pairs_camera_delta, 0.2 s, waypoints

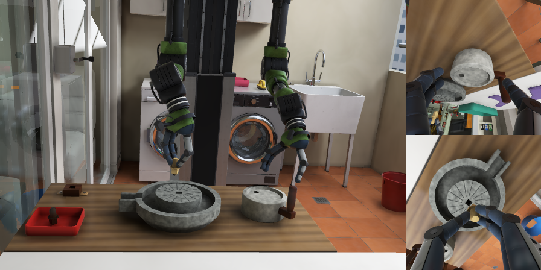R -76 72 1098, -12 94 31, -74 -29 60, 8, tips 0 -13 145, 12 12 146, -12 12 147. L 249 118 1225, -41 90 -12, 71 23 -66, 106, tips 0 63 146, 12 -61 147, -12 -61 146. Base. Camera 545, 6 -96 -27

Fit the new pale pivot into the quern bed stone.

R: position x=+11 y=+44 z=+14 rotation rx=-0.1 ry=-4.1 rz=-0.9 grip=-8 thumb thumb_x=+0 thumb_y=+8 thumb_z=-3 index index_x=+0 index_y=-6 index_z=-2 middle middle_x=+0 middle_y=-8 middle_z=-3 | L: position x=+0 y=+0 z=+0 grip=+1 thumb thumb_x=+0 thumb_y=-1 thumb_z=+0 index index_x=+0 index_y=+0 index_z=+0 middle middle_x=+0 middle_y=+0 middle_z=+0 | base forward=+0 left=+0 turn_left=+0.0
